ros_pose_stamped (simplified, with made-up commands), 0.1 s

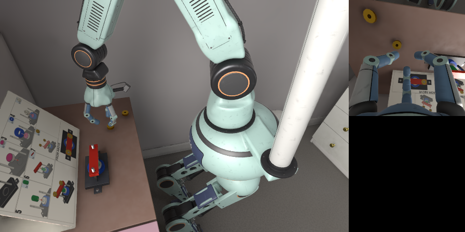R 339 -118 79, 0 1 -100, 34 94 1, 38, tips 0 -28 147, 23 14 147, -23 13 146. Base. Camera 247 471 610, -20 -72 -67, -97 22 5
pose: {position: {x: 0.3394, y: -0.1184, z: 0.0791}, orientation: {x: -0.172, y: -0.985, z: -0.003, w: 0.002}}
gripper: {position: 0.0381}
thumb: {thumb_x: 0.0000, thumb_y: -0.0279, thumb_z: 0.1470}
index: {index_x: 0.0231, index_y: 0.0136, index_z: 0.1467}
middle: {middle_x: -0.0229, middle_y: 0.0130, middle_z: 0.1465}
base: {forward: 0.0000, left: 0.0000, turn_left: 0.000}

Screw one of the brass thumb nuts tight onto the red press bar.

pose: {position: {x: 0.3345, y: -0.1387, z: 0.0690}, orientation: {x: -0.082, y: -0.997, z: -0.002, w: 0.000}}
gripper: {position: 0.0384}
thumb: {thumb_x: 0.0000, thumb_y: -0.0277, thumb_z: 0.1470}
index: {index_x: 0.0235, index_y: 0.0140, index_z: 0.1469}
middle: {middle_x: -0.0234, middle_y: 0.0131, middle_z: 0.1466}
